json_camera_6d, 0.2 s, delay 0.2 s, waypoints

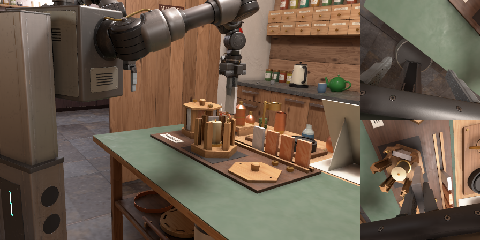R 214 -116 1337, -3 97 24, 83 -11 54, 14. L -238 -135 1306, -4 97 23, 85 15 -50, 110. Base. Camera 1252, 3 -97 -23
{"right": {"position": [0.214, -0.116, 1.337], "rotation": [-0.551, -0.210, 0.808, 0.834, -0.109, 0.541], "gripper": 0.014}, "left": {"position": [-0.238, -0.135, 1.306], "rotation": [0.523, -0.176, 0.834, 0.852, 0.149, -0.502], "gripper": 0.110}, "base": [0.000, 0.000, 0.000]}

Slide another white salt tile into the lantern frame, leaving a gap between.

{"right": {"position": [0.157, -0.126, 1.302], "rotation": [-0.551, -0.210, 0.808, 0.834, -0.100, 0.543], "gripper": 0.000}, "left": {"position": [-0.239, -0.135, 1.306], "rotation": [0.523, -0.178, 0.834, 0.852, 0.149, -0.502], "gripper": 0.110}, "base": [0.000, 0.000, 0.000]}
